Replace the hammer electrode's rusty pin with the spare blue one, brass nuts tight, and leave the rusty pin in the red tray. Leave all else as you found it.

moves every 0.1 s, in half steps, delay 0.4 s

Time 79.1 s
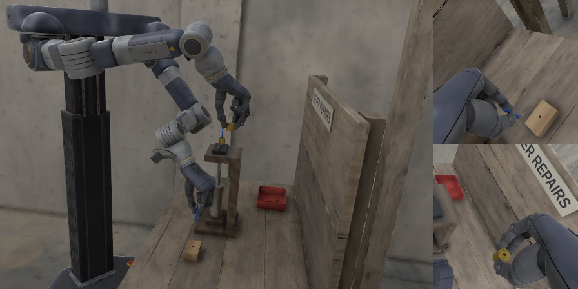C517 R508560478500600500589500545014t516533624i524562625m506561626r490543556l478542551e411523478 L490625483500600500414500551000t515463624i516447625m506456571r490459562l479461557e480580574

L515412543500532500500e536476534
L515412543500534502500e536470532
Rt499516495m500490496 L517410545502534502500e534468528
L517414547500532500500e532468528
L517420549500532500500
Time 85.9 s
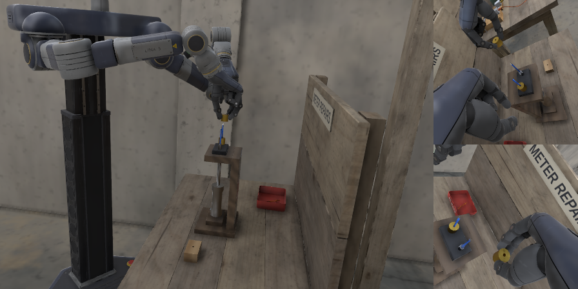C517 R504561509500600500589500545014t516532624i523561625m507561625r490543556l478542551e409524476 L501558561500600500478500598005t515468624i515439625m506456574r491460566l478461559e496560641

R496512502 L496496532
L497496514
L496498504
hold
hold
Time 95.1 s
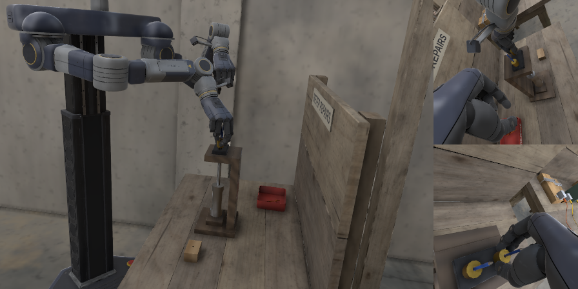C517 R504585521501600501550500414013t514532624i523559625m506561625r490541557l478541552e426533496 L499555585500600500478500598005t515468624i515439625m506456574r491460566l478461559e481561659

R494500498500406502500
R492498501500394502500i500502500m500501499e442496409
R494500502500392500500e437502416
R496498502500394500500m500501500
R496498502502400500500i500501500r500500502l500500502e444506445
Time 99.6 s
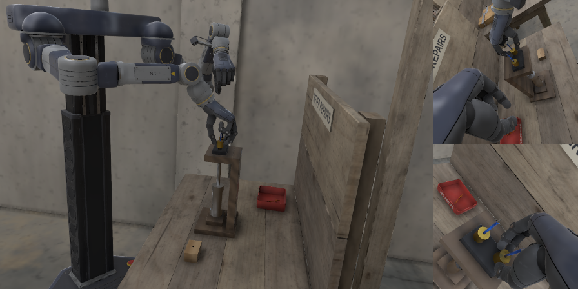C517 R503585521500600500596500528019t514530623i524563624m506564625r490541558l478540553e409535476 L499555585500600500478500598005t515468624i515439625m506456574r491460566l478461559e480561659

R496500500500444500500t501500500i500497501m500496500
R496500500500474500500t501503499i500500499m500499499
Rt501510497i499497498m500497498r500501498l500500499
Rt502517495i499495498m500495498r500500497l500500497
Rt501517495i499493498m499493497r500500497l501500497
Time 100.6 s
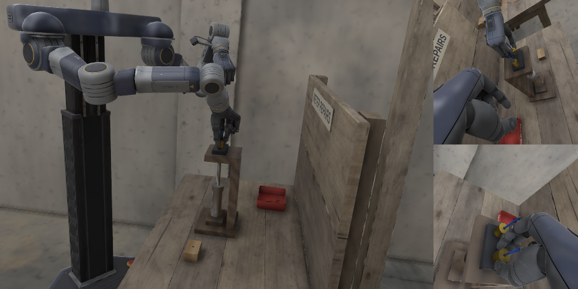C517 R503585520500600501544500590014t515533624i524562625m506561625r490540563l479539557e418540486 L499555585500600500478500598005t515468624i515439625m506456574r491460566l478461559e481561659

R498498502502578500500t502511497r500501497l500501498
R498498502500576500500t502513496i499494498m500494498l500501498e500478496
R498498502500576500500t503516495i499493498m500493497e506498506
R498498502502582500500r499501499l500501499
R498498502502590500500i499492498l500501499
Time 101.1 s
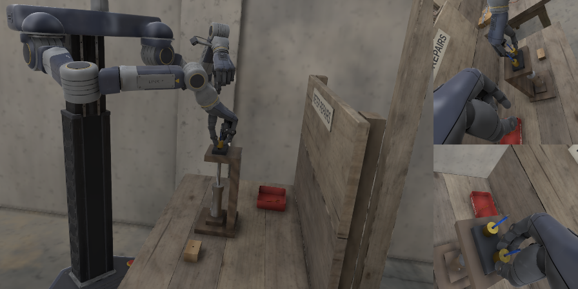C517 R503585520500600500586500551013t514532624i523561625m506560625r490540559l479540554e409538477 L499554585500600500478500598005t515468624i515439625m506456574r491460566l478461559e481561659

R500498502500596500500r500501499
R500498500500604500500e562486564
R500498500500610500500
R500498500500612500500e568496596
R498498500500604502500t502509498i499496499m500496499
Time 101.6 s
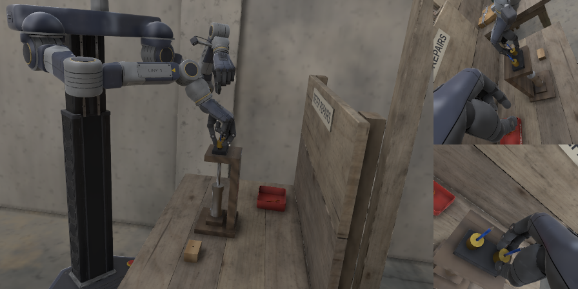C517 R503585521500600500598500478013t514533624i523561625m506560625r490542557l478542551e413535479 L499555585500600500478500598005t515468624i515439625m506456574r491460566l478461559e481561659

R498498498500588502500t501501500i500501500m500499500
R498498500500550502500t501499500i500502500m500501500
R496498500498490502500t501498500i500503500m500503500e498494494
R494498500500440500500i500503500m500503499
R494500498502410502500e452500413
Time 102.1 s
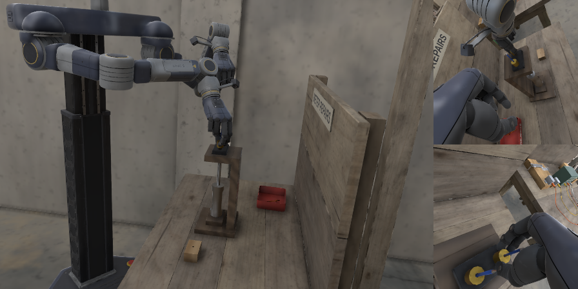C517 R503585521501600500536500407014t513532624i524561625m506560625r490542556l478542551e429533500 L499554585500600500478500598005t515468624i515439625m506456574r491460566l478461559e480561659

R494500500500394502500t500499500
R492500503500390500500e437504416
R494500502500394500500t500500499e437506428
R494498502500400500500r500500501l500500501e444504443
R496498500502408500500t501500500i500501500m500501501r500500503l500498504e455504459
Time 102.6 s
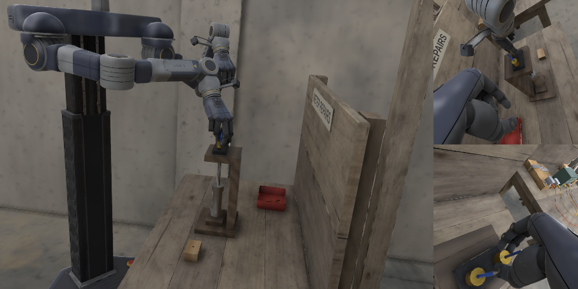C517 R504585520500600500553500415020t513529624i524564625m506564624r490542556l478542551e426533495 L499554585500600500478500598005t515468624i515439625m506456574r491460566l478461559e481561659

R498498498502414500500r500499504l500499503
R498498498502418500500r500499502
R496498500502422500500r500497504l501498503
R496498500500422500500m501500500l501498503
R496500500500418500500t501499500l501499503e526518526
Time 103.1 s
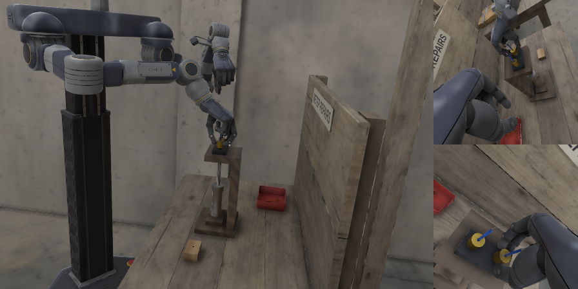C517 R503585521500600499600500496021t514529624i524565625m506565625r490542557l478541552e411534478 L499555585500600500478500598005t515468624i515439625m506456574r491460566l478461559e481561659

R498500500500420498500t501505500i500496500m500495500r500501504l500500503
R498498498500424498500m500495500
R496498500500460500500i500496500m500495500l500500502
R496498502500518500500t500501500i500500499m500499500
R496498500500560500500t500508497i500498499m500497498r500501499l500500499e462498462
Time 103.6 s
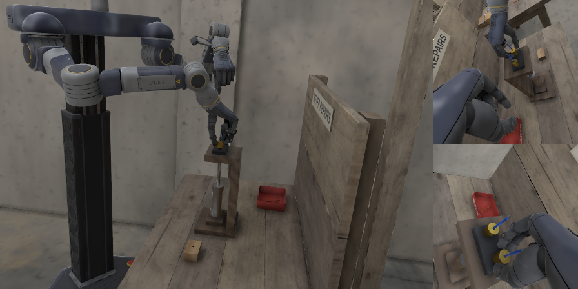C517 R503585520499600500575501566022t515528624i524566625m506566625r490539563l479539557e411541479 L499555585500600500478500598005t515468624i515439625m506456574r491460566l478461559e481561659

R494498500500576498500t501515495i499495498m500495497r500500497l501500497
R496498502500580498500t502518494i499493498m500492496
R498498502500580500500t502515495r500500497l501501497
R500498502500580500500m499490496r500500497
R500498502500580500500l500500498
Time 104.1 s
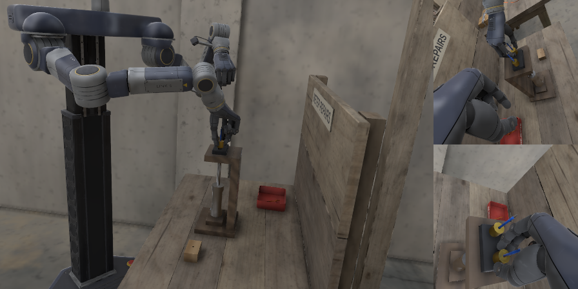C517 R503585520499600500568500574016t515530625i524562625m506562626r491540566l479539559e413541481 L499555585500600500478500598005t515468624i515439625m506456574r491460566l478461559e481561659

R498498502502582500500r499500497l500500498
R498498500502586498500t503515495l500500498
R498498500500594500500r500500497l500501498e549486547
R500498500500604500500
R500498500500610500500e569494584
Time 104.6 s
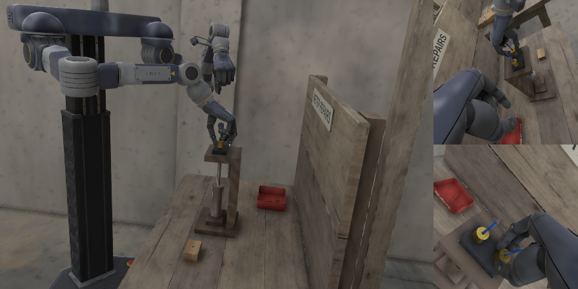C517 R503585521500600499600500508013t514533624i524560624m506562625r491540561l479540555e410534477 L499555585500600500478500598005t515468624i515439625m506456574r491460566l478461559e481561659

R500498500500612500500r500501499l500501499
R498498500500602500500t501508498i499497499m500496498l500500499e558498596
R498498498500586502500t501500500i500501500m501500500r500500501l500500501
R496498498500544502500t500498500i500502500m500501500r500499501l500499501
R494498500500484502500t500498500i500503500m500502500
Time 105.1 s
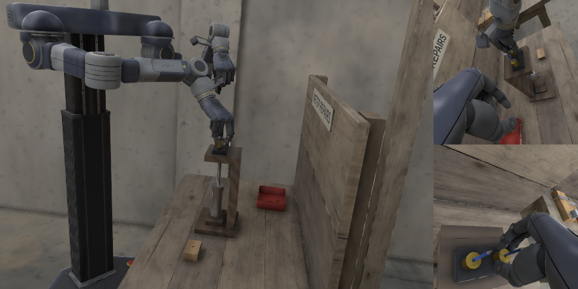C517 R503585521501600500567500426013t515533624i524560624m506562625r490540558l479540553e423531491 L499555585500600500478500598005t515468624i515439625m506456574r491460566l478461559e480561659

R494500500500434500500
R494500498500406500500i500501500e454496415
R494500500500394502500m500501500
R494500500500392502500e435504416
R494500502502396500500
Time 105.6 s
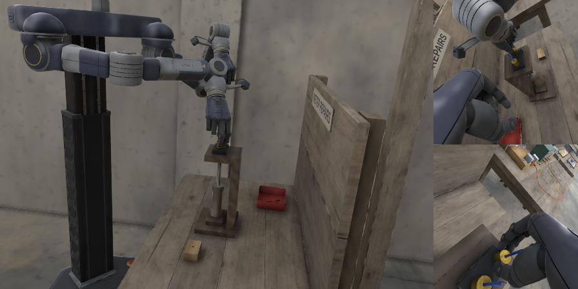C517 R504585521500600500523500403018t515530624i523562624m507564626r491540559l478540553e431531504 L499555585500600500478500598005t515468624i515439625m506456574r491460566l478461559e481561659

R496498502502404500500r500500501l501500501e446502445
R496498500502410500500i500501501r500500502l501500502e457502461
R498496498502416498500t500499500
R498498498502420498500l500500501
R498500498500422500500i500501500r500500502l500500502
